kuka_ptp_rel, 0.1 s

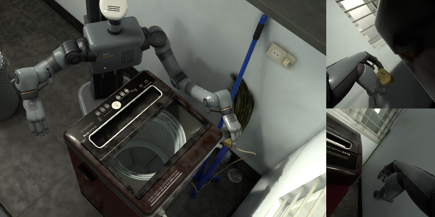R joints 6 62 43 132 68 -96 25, 454 -430 999, 29 1 -96, 96 -6 29, 37, tips 17 20 124, 26 73 124, 6 73 124, -15 74 121. L joints 31 24 13 97 22 -58 -1, 725 392 864, 58 0 -82, -82 0 -58, 33, tips 17 -12 124, 26 -76 125, 6 -45 63, -14 -43 57. Torso joints 428. Base. Camera 1129 -343 2262, -42 29 -86, 36 92 14

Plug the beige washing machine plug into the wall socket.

R: PTP_REL {A1 -0.04, A2 -0.05, A3 -0.05, A4 0.01, A5 -0.07, A6 0.06, A7 -0.03}
R: GRIP(36.2)
L: PTP_REL {A1 -0.14, A2 0.07, A3 -0.20, A4 0.15, A5 -0.06, A6 0.06, A7 0.26}
L: GRIP(17.3)
SET_torso({t1 8.0})
